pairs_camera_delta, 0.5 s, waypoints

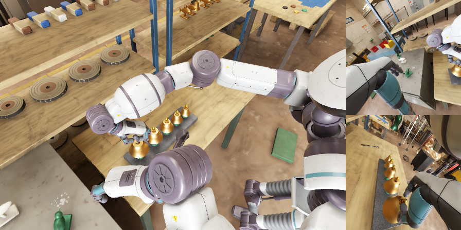R -161 118 957, -2 65 76, 96 -21 21, 11, tips 24 36 133, 26 80 135, 9 54 92. L -106 208 546, -3 63 78, 99 9 -4, 119, tips 21 14 152, 30 -130 154, 6 -130 154. Base. Camera 992, 3 -64 -77

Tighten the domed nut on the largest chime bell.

R: position x=+0 y=-3 z=-1 rotation rx=+2.3 ry=-40.3 rz=-47.5 grip=-1 thumb thumb_x=+0 thumb_y=+0 thumb_z=+0 index index_x=+0 index_y=+0 index_z=+0 middle middle_x=+0 middle_y=+0 middle_z=-1 | L: position x=+1 y=-1 z=+0 rotation rx=+0.0 ry=+0.0 rz=+0.0 | base forward=+0 left=+0 turn_left=+0.0
